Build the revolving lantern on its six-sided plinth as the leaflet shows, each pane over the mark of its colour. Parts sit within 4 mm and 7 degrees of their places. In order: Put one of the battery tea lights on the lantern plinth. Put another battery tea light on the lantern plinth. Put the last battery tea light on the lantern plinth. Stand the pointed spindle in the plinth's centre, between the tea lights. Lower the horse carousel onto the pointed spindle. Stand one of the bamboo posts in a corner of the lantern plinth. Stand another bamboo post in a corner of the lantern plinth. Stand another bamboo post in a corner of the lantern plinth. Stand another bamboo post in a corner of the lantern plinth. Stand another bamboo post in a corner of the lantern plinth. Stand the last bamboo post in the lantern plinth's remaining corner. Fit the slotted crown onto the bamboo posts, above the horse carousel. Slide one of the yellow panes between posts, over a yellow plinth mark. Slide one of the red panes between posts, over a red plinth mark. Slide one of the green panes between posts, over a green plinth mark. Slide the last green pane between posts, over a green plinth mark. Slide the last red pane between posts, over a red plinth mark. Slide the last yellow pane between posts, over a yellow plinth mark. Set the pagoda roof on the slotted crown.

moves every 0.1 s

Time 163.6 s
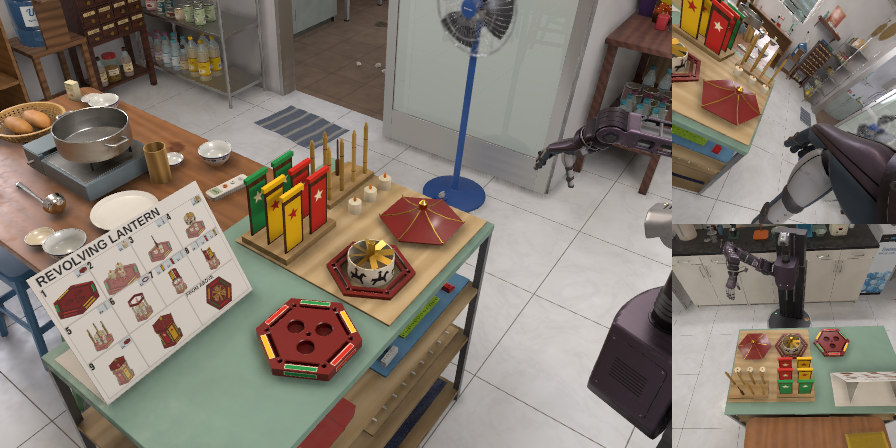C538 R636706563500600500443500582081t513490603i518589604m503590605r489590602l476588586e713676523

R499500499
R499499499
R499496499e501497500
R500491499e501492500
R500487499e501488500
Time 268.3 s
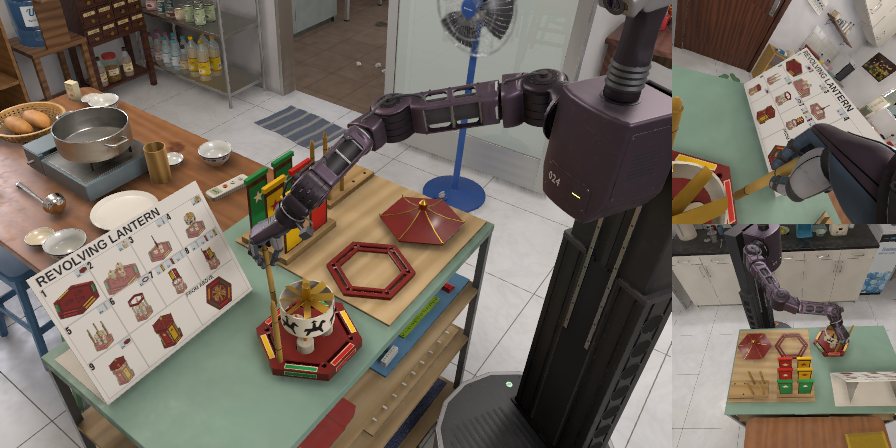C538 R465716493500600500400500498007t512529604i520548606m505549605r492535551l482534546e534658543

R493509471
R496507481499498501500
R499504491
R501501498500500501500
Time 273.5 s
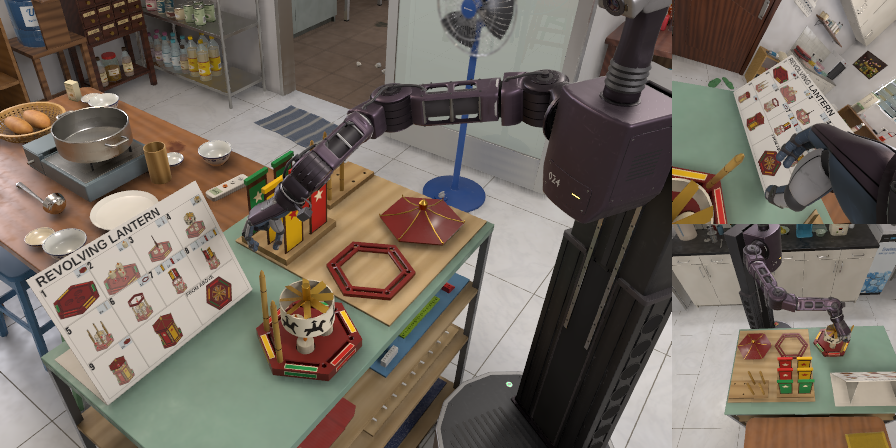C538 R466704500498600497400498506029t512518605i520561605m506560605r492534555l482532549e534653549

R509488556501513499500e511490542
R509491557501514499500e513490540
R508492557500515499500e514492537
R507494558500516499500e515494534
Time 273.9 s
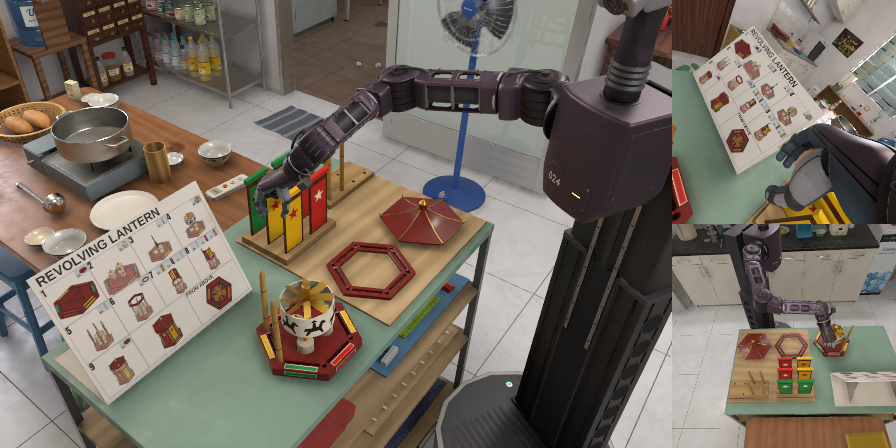C538 R469701523498600498403499526029t512518605i520561605m506560605r492534555l482533550e539649565

R507495559501517500500
R508496559501517500500
R508498558501518500500
R509500558500518499500
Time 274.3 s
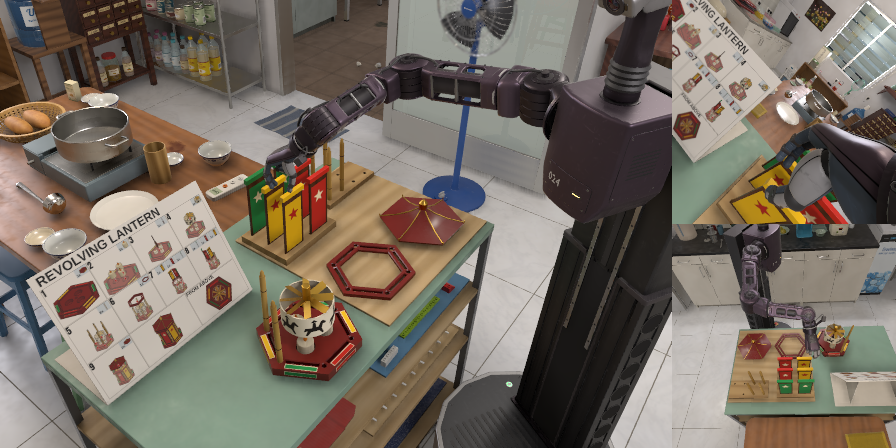C538 R471700547498600499412499548029t512518605i520561605m506560605r492534555l482533550e545648577

R510501558500518499500
R513501558500518500500
R516502558501518500500
R519503556501518499500
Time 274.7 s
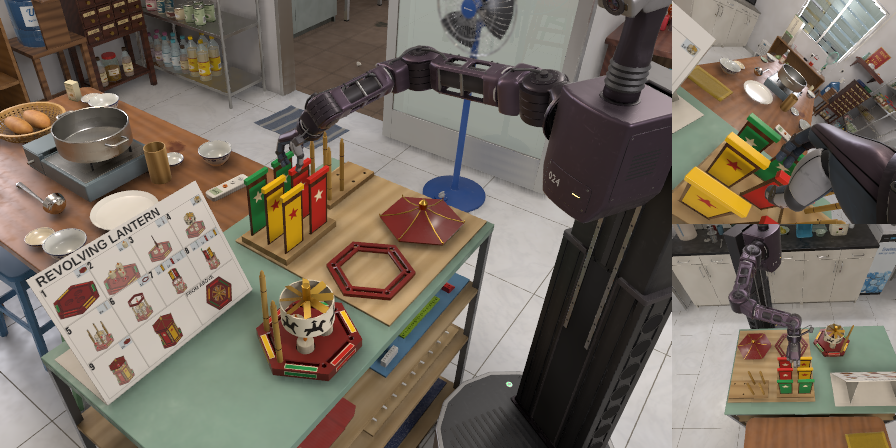C538 R476701571498600500427499568029t512518605i520561605m506560605r492534555l482533550e553647587

R521504554500518499500
R525505553500517500500
R528505552501516500500
R531505551501516499500
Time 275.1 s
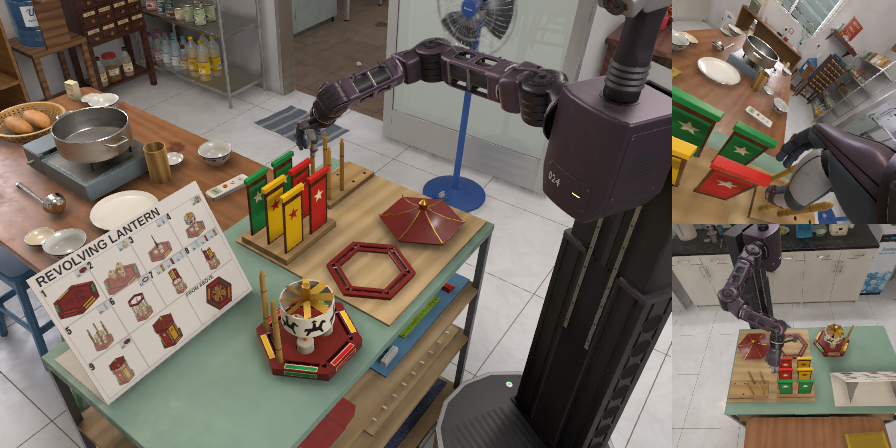C538 R486703592499600500445499584029t512518605i520561605m506560605r492534555l482533550e562646595

R533505549500516499500
R534506546500514500500
R535507544500513500500
R532507539500511499500
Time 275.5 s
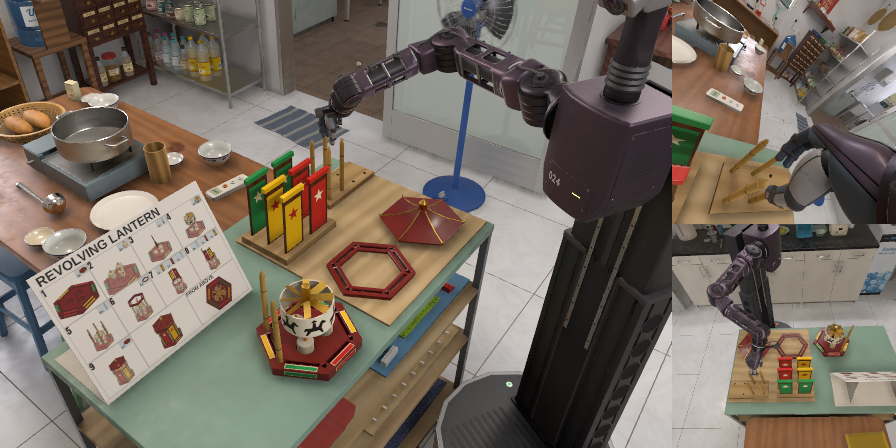C538 R500706611499600500463500593029t512518605i520561605m506560605r492534555l482533550e573642602

R528507532500508499500
R521508522500505499500
R513507513500504500500
R506504506
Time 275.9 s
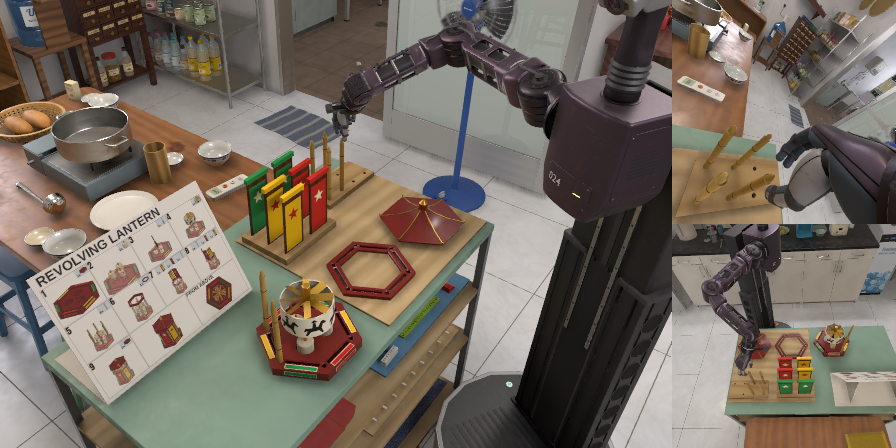C538 R507709620500600499470500595029t512518605i520561605m506560605r492534555l482533550e578640605

hold
R501500499
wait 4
R499499498
hold
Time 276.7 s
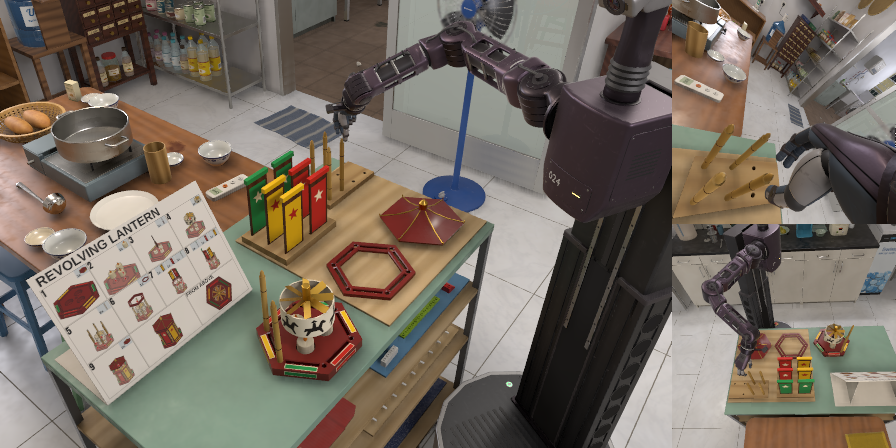C538 R507709620500600500470500595029t512518605i520561605m506560605r492534555l482533550e578640605

hold
hold
R500506499501500500500t501505500i500495500m500495500
R499513498
R499520498t500505500i500495500m500495500
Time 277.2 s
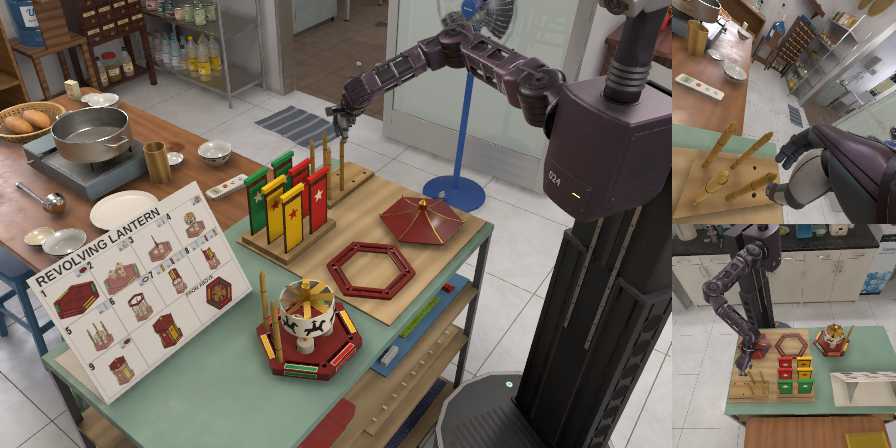C538 R507712620500600500470500595022t513522605i520557605m506557605r492534555l482533550e577641604

R499524499t500504500i500495500m500495500
R500526499t500504500i500495500m500495500
R501525499t500504500i500495500m500495500
R501519499t500505500i500495500m500495500
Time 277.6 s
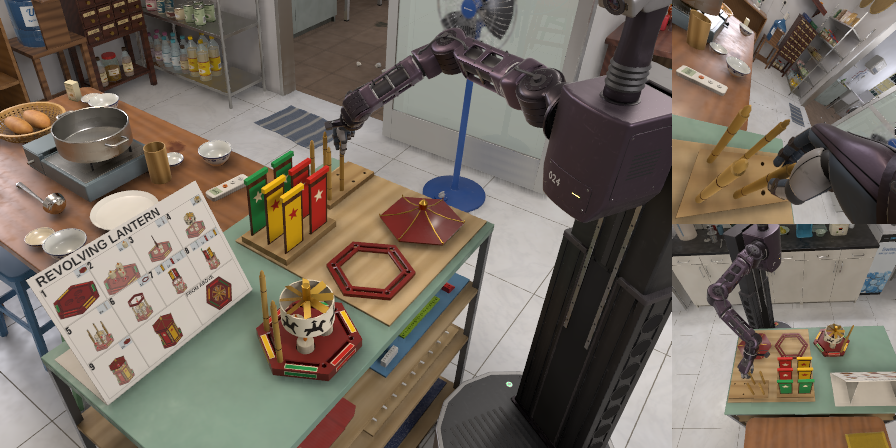C538 R507722620500600500470500595012t513527605i520551605m506551605r492534555l482533550e574644602

R501513499t500505500i500495500m500495500
Rt500500499m500495500
R501502499t500504498i500498499m500499499
Rt501506498r500500498l500500498
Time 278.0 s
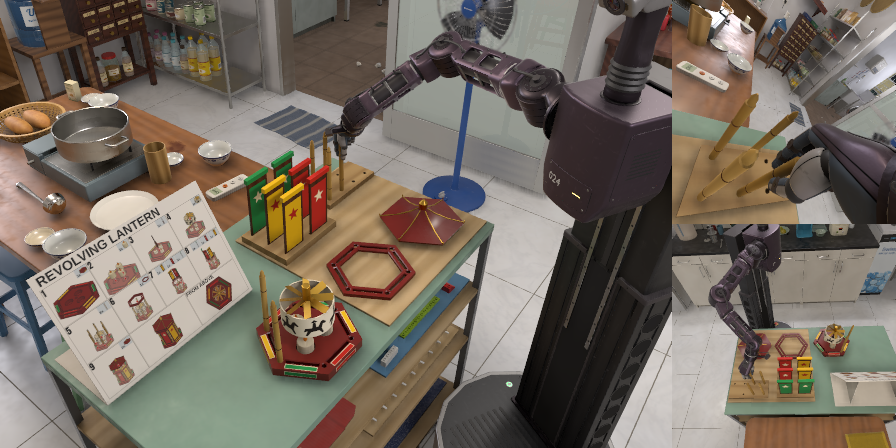C538 R507725620500600500470500595007t512527604i520548606m506546605r492534555l482533550e572645602

hold
Rt501505499r500500498l500500498
Ri499497499r500500498l500500498
hold
hold
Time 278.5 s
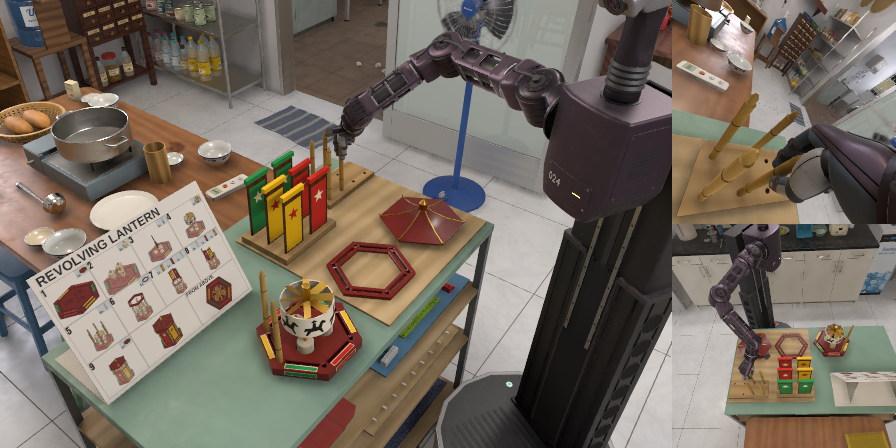C538 R507725620500600500470500595007t513529604i520549605m506548605r492534552l482533547e572645602

R500494499
R501488499
R501479499500499500500
R501473497500498500500
